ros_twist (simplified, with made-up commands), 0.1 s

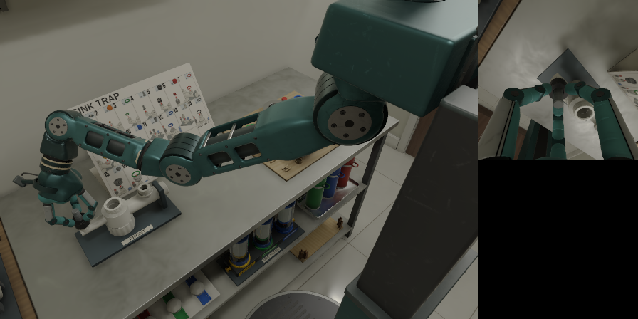R 490 409 132, 0 -1 -100, 30 -95 1, 26, tips 0 -22 152, 19 11 152, -18 10 151. Base. Camera -164 406 783, 58 -45 -68, -62 -78 -2

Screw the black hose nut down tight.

twist: {linear: {x: 0.000, y: 0.000, z: 0.000}, angular: {x: -0.02, y: -0.02, z: -2.19}}
gripper: {position: 0.027}
thumb: {thumb_x: 0.000, thumb_y: 0.000, thumb_z: 0.000}
index: {index_x: 0.000, index_y: 0.000, index_z: 0.000}
middle: {middle_x: 0.000, middle_y: 0.000, middle_z: 0.000}
cmd_vel: {linear: {x: 0.000, y: 0.000}, angular: {z: 0.00}}
